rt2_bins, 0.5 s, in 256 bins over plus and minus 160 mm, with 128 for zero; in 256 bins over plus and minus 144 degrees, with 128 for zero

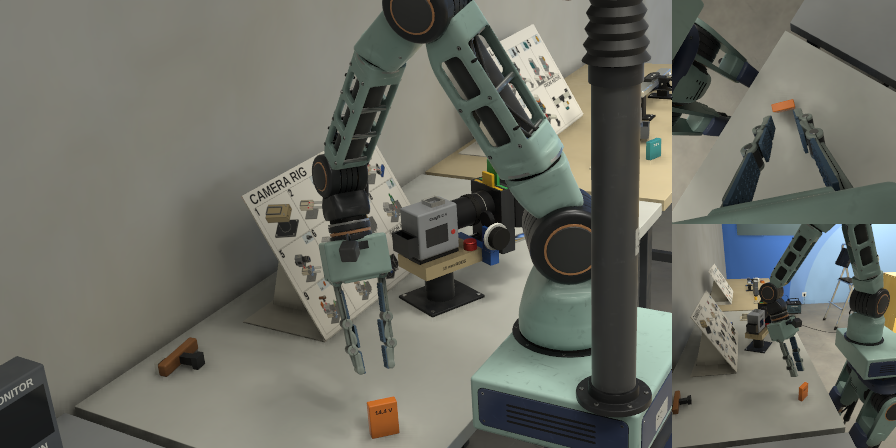R 311 68 117, -27 26 -93, 69 72 0, 33. Base. Camera -418 1164 870, 53 -76 -38, -84 -54 -10

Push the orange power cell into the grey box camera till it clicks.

0 124 131 115 128 128 128 131 128 128 128
